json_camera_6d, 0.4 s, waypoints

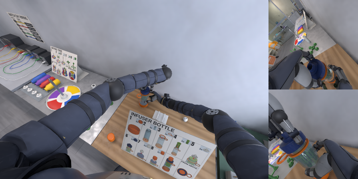R 91 65 818, -92 23 31, 3 -75 66, 62, tips 15 7 124, 24 84 125, 6 84 126, -10 43 56, -22 42 51. L 81 -1 741, 0 66 75, 92 29 -25, 65, tips 16 -7 124, 24 -87 125, 6 -87 125, -10 -40 66, -21 -39 60. Base. Camera 752, 0 -66 -75
{"right": {"position": [0.091, 0.065, 0.818], "rotation": [-0.386, -0.617, -0.686, 0.034, -0.753, 0.658], "gripper": 0.062, "thumb": [0.015, 0.007, 0.124], "index": [0.024, 0.084, 0.125], "middle": [0.006, 0.084, 0.126], "ring": [-0.010, 0.043, 0.056], "little": [-0.022, 0.042, 0.051]}, "left": {"position": [0.081, -0.001, 0.741], "rotation": [0.381, -0.697, 0.608, 0.925, 0.287, -0.251], "gripper": 0.065, "thumb": [0.016, -0.007, 0.124], "index": [0.024, -0.087, 0.125], "middle": [0.006, -0.087, 0.125], "ring": [-0.010, -0.040, 0.066], "little": [-0.021, -0.039, 0.060]}, "base": [0.000, 0.000, 0.000]}

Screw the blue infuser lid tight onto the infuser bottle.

{"right": {"position": [0.090, 0.065, 0.819], "rotation": [-0.387, -0.617, -0.685, 0.034, -0.752, 0.658], "gripper": 0.047, "thumb": [0.018, 0.051, 0.114], "index": [0.021, 0.061, 0.122], "middle": [0.006, 0.064, 0.121], "ring": [-0.011, 0.043, 0.055], "little": [-0.021, 0.041, 0.051]}, "left": {"position": [0.082, 0.000, 0.742], "rotation": [0.566, -0.621, 0.542, 0.824, 0.427, -0.372], "gripper": 0.048, "thumb": [0.016, -0.024, 0.124], "index": [0.023, -0.080, 0.126], "middle": [0.006, -0.080, 0.125], "ring": [-0.010, -0.040, 0.063], "little": [-0.021, -0.039, 0.057]}, "base": [0.000, 0.000, 0.000]}
